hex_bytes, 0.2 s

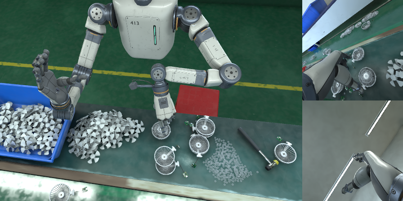R -265 471 399, 76 -65 3, -65 -75 10, 96, tips 15 -12 123, 21 106 124, 4 106 126, -12 107 122, -28 104 102. L -1 849 406, -1 100 0, -21 -1 98, 72, tips 15 12 123, 15 -106 124, 6 -43 74, -10 -40 66, -21 -39 59. Camera 1006, -4 86 51, 100 5 0

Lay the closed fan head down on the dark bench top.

8008008008008008000008008008008008008008008008008008008008008008008087FF7AF8008008003E9800800800800800800800800800800800800800800800
